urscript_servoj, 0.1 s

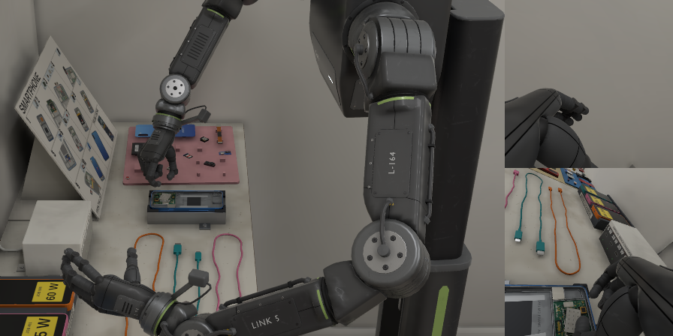R joints 62 64 -114 96 125 -13 -53, 396 -252 69, -14 14 -98, 67 74 1, 14, tips 14 21 91, 14 58 92, 5 37 62, -8 34 55, -18 32 50. L joints 6 49 -31 78 19 47 114, 510 270 249, 30 -94 17, -91 -34 -23, 81, tips 13 10 103, 18 -89 104, 3 -89 105, -11 -90 102, -24 -88 86. Torso joints 879. Base. Camera 450 1328 971, -13 -87 -48, -99 14 3
servoj([1.0879, 1.1191, -1.9843, 1.6778, 2.1776, -0.2209, -0.9297]) # right
rq_move(211) # right
set_thumb([0.014, 0.021, 0.091]) # right
set_index([0.014, 0.058, 0.092]) # right
set_middle([0.005, 0.037, 0.062]) # right
set_ring([-0.008, 0.034, 0.055]) # right
set_little([-0.018, 0.032, 0.050]) # right
servoj([0.0978, 0.8475, -0.5419, 1.3663, 0.3318, 0.8203, 1.9917]) # left
rq_move(0) # left
set_thumb([0.013, 0.010, 0.103]) # left
set_index([0.018, -0.089, 0.104]) # left
set_middle([0.003, -0.089, 0.105]) # left
set_ring([-0.011, -0.090, 0.102]) # left
set_little([-0.024, -0.088, 0.086]) # left
set_torso([0.879])
set_base([0.000, 0.000, 0.0000])

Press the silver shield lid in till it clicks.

servoj([1.0454, 1.0901, -1.8816, 1.5989, 2.2352, -0.4334, -1.1692]) # right
rq_move(210) # right
set_index([0.014, 0.058, 0.091]) # right
set_ring([-0.008, 0.033, 0.055]) # right
set_little([-0.018, 0.032, 0.051]) # right
servoj([0.0989, 0.8471, -0.5424, 1.3651, 0.3316, 0.8204, 1.9924]) # left
set_base([0.000, 0.000, -0.0001])
